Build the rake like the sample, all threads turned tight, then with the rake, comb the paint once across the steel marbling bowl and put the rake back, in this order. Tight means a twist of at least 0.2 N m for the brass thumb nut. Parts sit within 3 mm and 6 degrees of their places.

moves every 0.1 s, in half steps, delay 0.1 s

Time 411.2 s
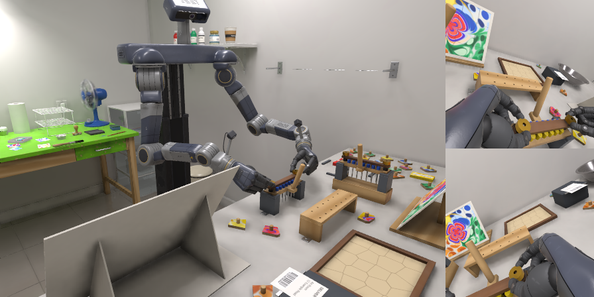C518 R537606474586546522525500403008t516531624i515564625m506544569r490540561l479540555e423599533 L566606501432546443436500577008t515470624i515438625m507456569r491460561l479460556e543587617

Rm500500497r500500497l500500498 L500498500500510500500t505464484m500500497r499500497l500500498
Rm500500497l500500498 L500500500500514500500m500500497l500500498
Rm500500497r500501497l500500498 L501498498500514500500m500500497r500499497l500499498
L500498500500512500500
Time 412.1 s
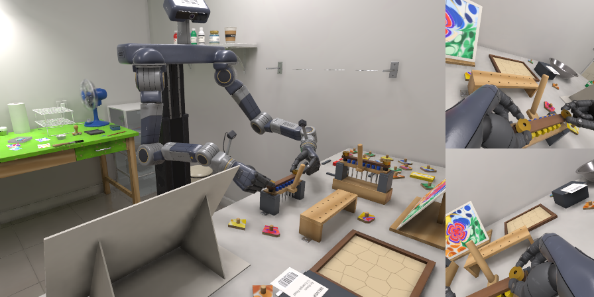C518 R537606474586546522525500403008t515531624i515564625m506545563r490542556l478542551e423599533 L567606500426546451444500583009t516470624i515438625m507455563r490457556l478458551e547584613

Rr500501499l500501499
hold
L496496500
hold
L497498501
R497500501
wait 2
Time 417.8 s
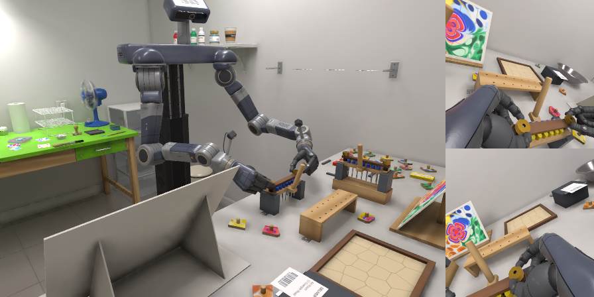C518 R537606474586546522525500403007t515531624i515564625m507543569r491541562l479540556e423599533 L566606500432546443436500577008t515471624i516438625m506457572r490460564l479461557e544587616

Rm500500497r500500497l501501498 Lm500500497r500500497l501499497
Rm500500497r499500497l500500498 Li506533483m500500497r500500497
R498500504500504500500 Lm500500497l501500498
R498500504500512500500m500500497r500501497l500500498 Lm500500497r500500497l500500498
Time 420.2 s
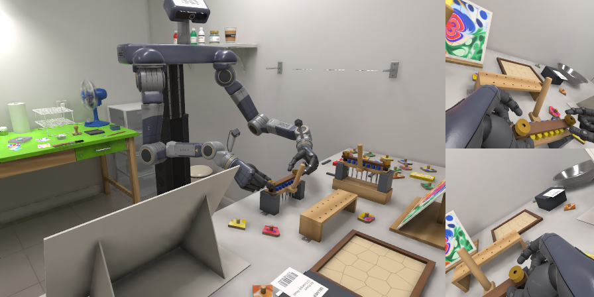C518 R537606475588546504505500400025t514519624i515574626m506543571r490540562l478540556e424600538 L566606500432546443436500577025t515481624i515426625m507456570r490460562l479460555e544587616

Rt501500500m500500502r500500502l500500502 Lm500500504r500500502
Rm500500502 Lr500500502l500500502
Rr500500502l501500501 Lr500500502
Rr500500502l501500501 Lr500500502l500500502
hold
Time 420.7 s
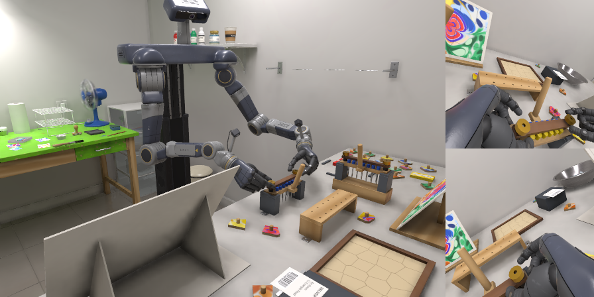C518 R537606475588546504505500400025t515519624i515574626m506543574r490540565l479540559e424600538 L566606500432546443436500577025t515481624i515426625m507456574r490460565l478461558e544587616

hold
R497482501l500499501 L497482501l501500501
R497466501 L497464503
R497458501 L499454508
R499458502 L498452519500502500500e514490517
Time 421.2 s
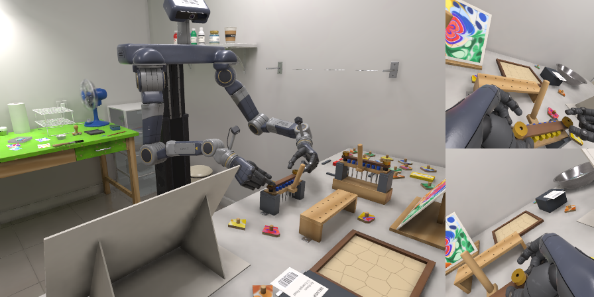C518 R537600475588546504505500400025t515519624i515574626m506543574r490540566l479539560e424600537 L566600501432546443436500577025t515481624i515426625m507456574r490460566l479461559e545586617

R499458502 L495458546500504500500e503496532
R499462502 L491466573500506500500
R499476502 L490472590500508500500
L490474594500510500500
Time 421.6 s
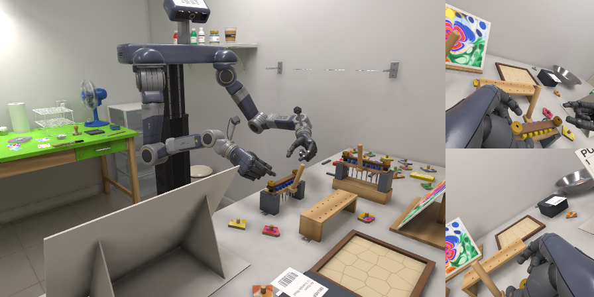C518 R537593475588546504505500400025t515519624i515574626m506543574r490540566l479539560e426599534 L565592515430546446439500579025t515481624i515426625m507456574r490460566l479461559e542587626

R497498501 L490476594500510500500
L491476593501510498500e474506543
L489476592501510498500e477502542
L488474594500510500500
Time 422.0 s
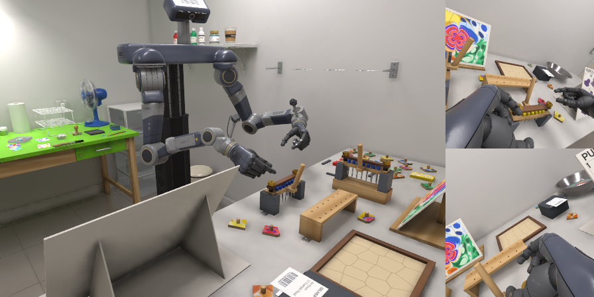C518 R537593475588546504505500400025t515519624i515574626m506543574r490540566l479539560e426599534 L563587535427547450444501583025t515481624i515426625m507456574r490460566l479461559e535589636

L489476592500510500500
L492478586500508500500
L493480569500508500500
L492486551
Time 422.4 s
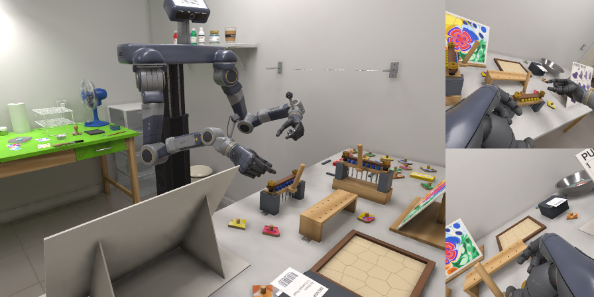C518 R537593475588546504505500400025t515519624i515574626m506543574r490540566l479539560e426599534 L562583552425547453448501585025t515481624i515426625m507456574r490460566l479461559e529590641

L496492529502504501500
hold
hold
hold
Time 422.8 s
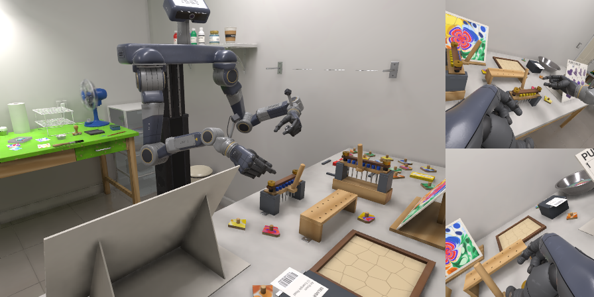C518 R537593475588546504505500400025t515519624i515574626m506543574r490540566l479539560e426599534 L561581557424547456450500586025t515481624i515426625m507456574r490460566l479461559e529590642

hold
B501500500
B507500500
B520501501
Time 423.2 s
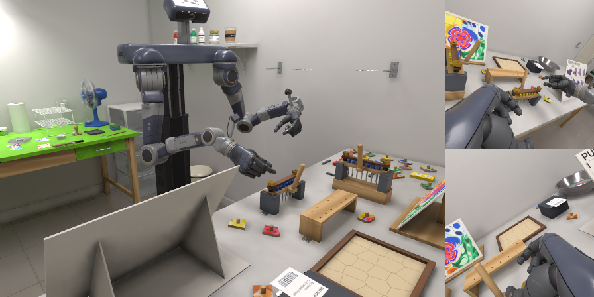C518 R537593474589546504505500400025t515519624i515574626m506543574r490540566l479539560e426599533 L562581556424547456450500586025t515481624i515426625m507456574r490460566l479461559e530589641

B533501501
B542501501
B547501500
B547501500
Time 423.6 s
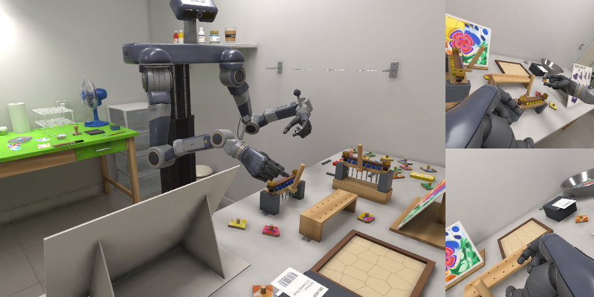C518 R552593460588547505505500400025t515519624i515574626m506543574r490540566l479539560e439599521 L576582542424547456449500586025t515481624i515426625m507456574r490460566l479461559e542589630

B541500501
B530500501
L490494507499500497500 B516500500
hold
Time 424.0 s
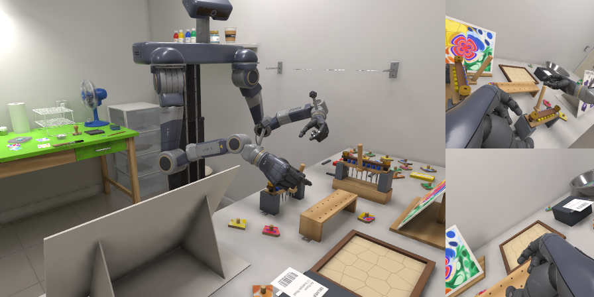C518 R560594452588547505505501400025t515519624i515574626m506543574r490540566l479539560e448599512 L584582534424547456450500586025t515481624i515426625m507456574r490460566l479461559e551590620

L493496506
hold
hold
hold
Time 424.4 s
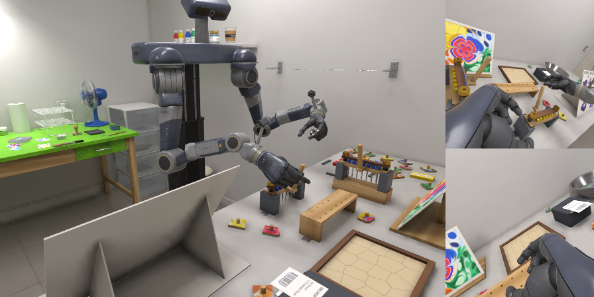C518 R559593453589546505505500400025t515519624i515574626m506543574r490540566l479539560e448599512 L583581535424548455449501586025t515481624i515426625m507456574r490460566l479461559e551589620

hold
R497498501
hold
hold
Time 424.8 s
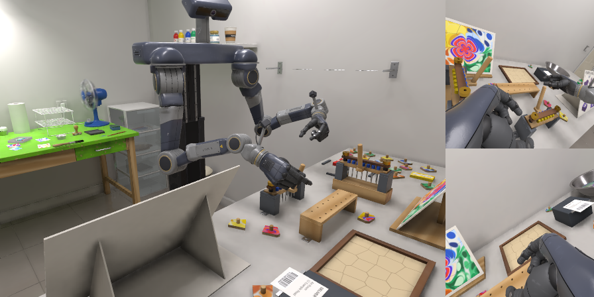C518 R559593453588546505505500400025t515519624i515574626m506543574r490540566l479539560e448599511 L584581535424548456450500586025t515481624i515426625m507456574r490460566l479461559e551589620

hold
Rt503501500i500502500
Rt526514499i500520499m500500511r500501503
Rt547535487i502541492m498526544r499506530l500500511
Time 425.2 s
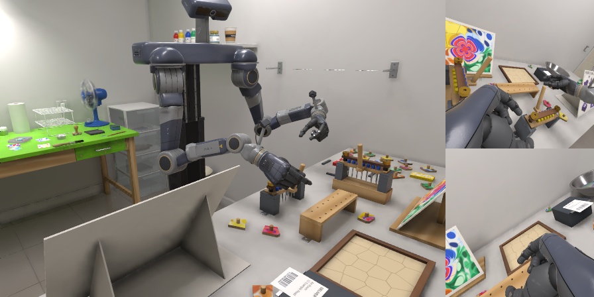C518 R559593453588546505505500400024t531526625i515586626m506543582r490540568l479539560e448599511 L584581534424548456450500586025t515481624i515426625m507456574r490460566l479461559e551589620

Rt549555470i506559476m497577546r495544554l493519539
Rt524564457i510545476m499606513r491589538l482561539
Rt493554461i509523484m501584484r490594503l480581512
Rt485531477i506508493r499563477l485561489
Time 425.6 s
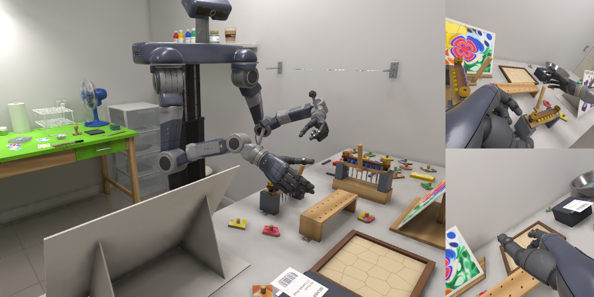C518 R559593453588546505505500400035t569591583i524638603m504643612r481620617l462593604e448599511 L584581535424548456450500586025t515481624i515426625m507456574r490460566l479461559e551589620

Rt492510493i503503497m500505495r502516490l496524487
Rt497502499i500488507m500491507r503500500l500507494
Rt502498502i498463513m500467515r503481511l502496503
Rt501497503i497452507m500449509r503460510l505476510
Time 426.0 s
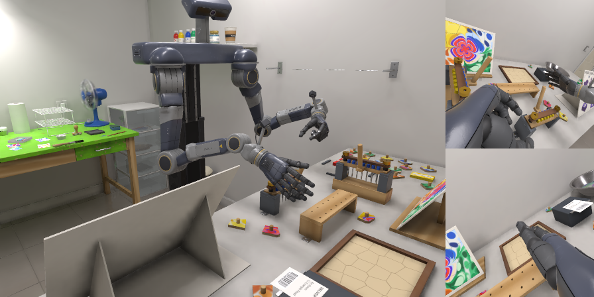C518 R559593453588546505505500400015t559601576i525624610m505638614r483633608l459618590e448599511 L584581535424548456450500586025t515481624i515426625m507456574r490460566l479461559e551589620

Ri498460497m500451500r503449501l507460506
Rt502497502i499475492m500467492r502460493l507460498
Rt504497500r501481493
Rt504497501m500494497r501494496l502491497
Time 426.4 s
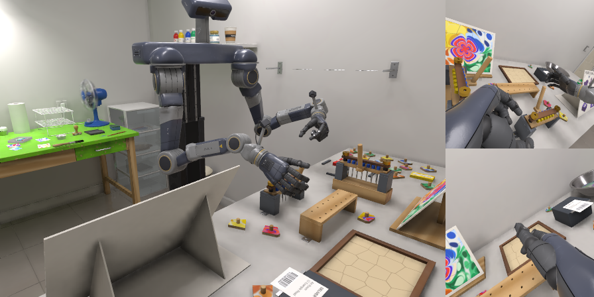C518 R559593453588546505505500400000t563597579i523581605m505585612r486580607l467572593e448599511 L584581534424548456450500586025t515481624i515426625m507456574r490460566l479461559e551589620

Rr501498498l501496497
R497500501501498498500t501499501
R499500502503492497500
R501500503509486495500
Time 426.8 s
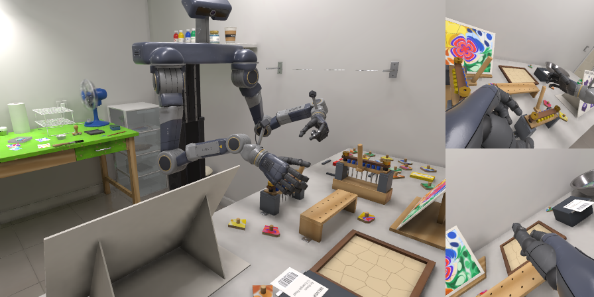C518 R560593453589545509509502400000t565596580i523580605m505584611r487578606l468569591e448599511 L584581535424548456450500586025t515481624i515426625m507456574r490460566l479461559e551589620

R503500503512480492500
R502502505515474491500
R502502505516472490500
R504502506517470488500
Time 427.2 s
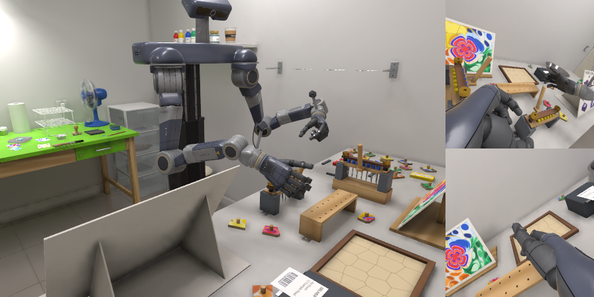C518 R561594455588537531528512405000t565596580i523580605m505584611r487578606l468569591e447598508 L584581534424548456450500586025t515481624i515426625m507456574r490460566l479461559e551589620

R505500509517470488500
R505500509517470488500
R506500507517470488500
R506502507517470488500
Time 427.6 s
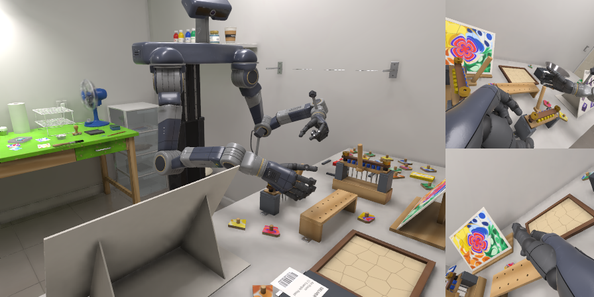C518 R562594457582526551548519414000t565596580i523580605m505584611r487578606l468569591e447597500 L584581534424548456449500586025t515481624i515426625m507456574r490460566l479461559e551589620

R505502509517470488500
R507500510516470490500
R507500508516470490500
R507502508517470488500
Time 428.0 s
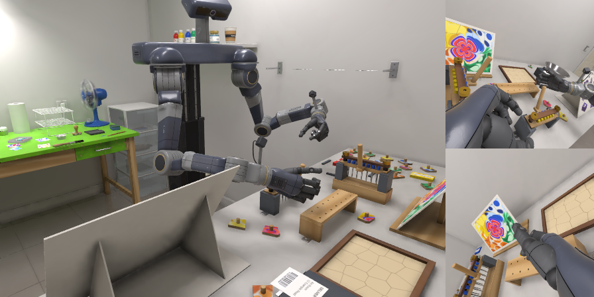C518 R563594459570512571567524430000t565596580i523580605m505584611r487578606l468569591e450593491 L584581534424548456449500586025t515481624i515426625m507456574r490460566l479461559e551589620

R508502512518472489500
R509500515518472489500
R510502518516470490500
R510502526514472489500
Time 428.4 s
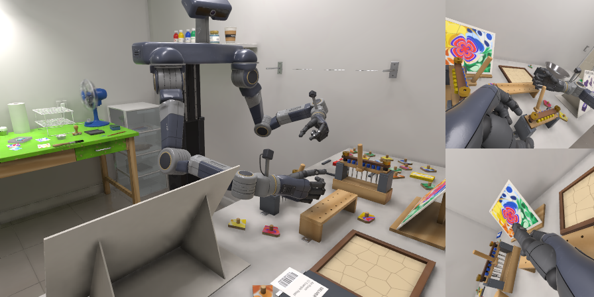C518 R565594463552497585583525450000t565596580i523580605m505584611r487578606l468569591e457589484 L584581534424548456449500586025t515481624i515426625m507456574r490460566l479461559e551590620

R512502545514474489500
R511500562512480492500e519498502
R508496574e495514522
R506494575
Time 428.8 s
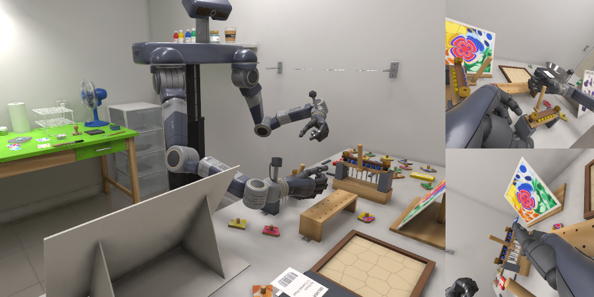C518 R567594475539487591590524464000t565596580i523580605m505584611r487578606l468569591e461588484 L584581534424548456450500586025t515481624i515426625m507456574r490460566l479461559e551590620

R500490568
R497490556
R495490540
R497492527
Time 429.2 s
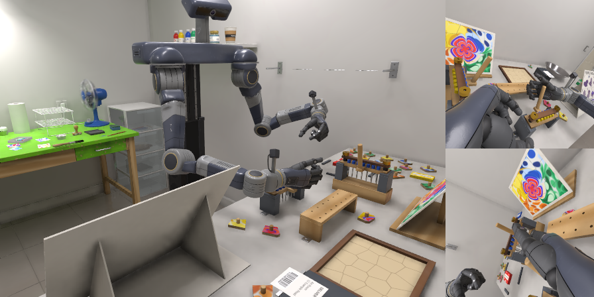C518 R567592488540487591590524464000t565596580i523580605m505584611r487578606l468569591e457593492 L584581535424548456450500586025t515481624i515426625m507456574r490460566l479461559e551589620

R497494521
R497496516
hold
hold
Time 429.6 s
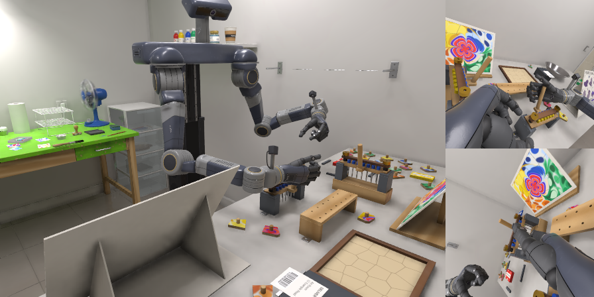C518 R567591491540487591590524464000t565596580i523580605m505584611r487578606l468569591e456594494 L584581534424548456450500586025t515481624i515426625m507456574r490460566l479461559e551589620

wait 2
Ri500491495m500490495r500490495l501492496
Ri499487493m500485492r500486492l502489494
Ri499488492m500486492r500487492l501490493
Ri500489491m500488491r501489491l501491492
